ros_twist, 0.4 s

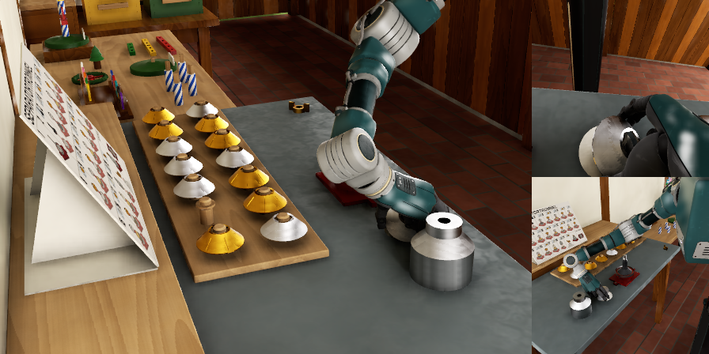R 400 -175 23, -34 -24 -91, -63 78 3, 73, tips 15 2 124, 24 91 126, 6 89 126, -10 41 63, -21 40 57. Base. Camera 1335 397 615, -65 -63 -42, -68 73 -4

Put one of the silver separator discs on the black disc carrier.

twist: {linear: {x: -0.003, y: -0.003, z: 0.020}, angular: {x: 0.18, y: -0.22, z: 0.00}}
gripper: {position: 0.070}
thumb: {thumb_x: 0.000, thumb_y: 0.000, thumb_z: 0.000}
index: {index_x: 0.000, index_y: -0.005, index_z: 0.000}
middle: {middle_x: 0.000, middle_y: 0.000, middle_z: 0.000}
ring: {ring_x: 0.000, ring_y: 0.000, ring_z: 0.000}
little: {little_x: 0.000, little_y: 0.000, little_z: 0.000}
cmd_vel: {linear: {x: 0.000, y: 0.000}, angular: {z: 0.000}}
